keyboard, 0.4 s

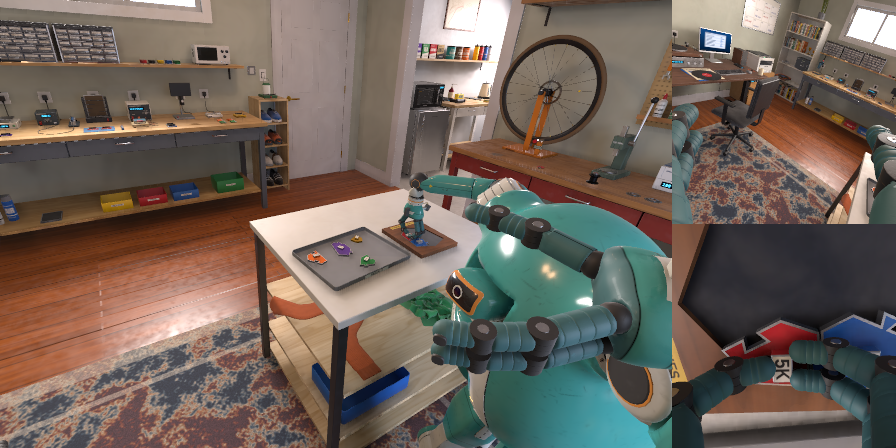R 329 671 1236, -2 100 -1, 55 0 -84, 9, tips 0 -15 129, 12 12 131, -12 12 131. L 116 153 233, -90 7 42, 40 -24 89, 126, tips 0 75 145, 12 -74 147, -12 -74 147. Base. Camera 693, 2 45 89, 100 -5 0

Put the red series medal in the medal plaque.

R> r2 z5 thumb 0 -22 11 index 0 19 10 middle 0 20 10
